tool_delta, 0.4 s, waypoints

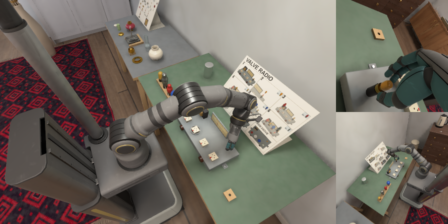R 252 744 351, 0 100 0, -49 0 -87, 26, tips 12 20 104, 20 59 105, 6 59 105. Base. Camera 835, -4 81 59, 100 5 0

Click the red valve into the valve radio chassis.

R500500479502503497499t499500499i500500500m500500500 B500500500
